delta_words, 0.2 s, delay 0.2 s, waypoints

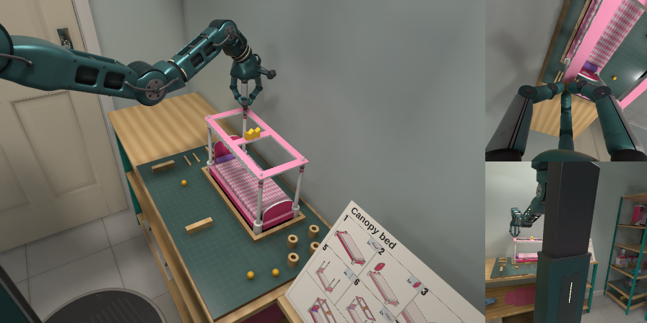R 19 528 972, 1 100 2, -91 2 -42, 6, tips 0 -12 151, 9 5 150, -10 6 150. Base. Camera 790, 1 62 78, 100 -2 0

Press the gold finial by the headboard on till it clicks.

R left 2 up 1 near 1 tipnear 1 close 6t500503499i497498499m504498499 B500500500
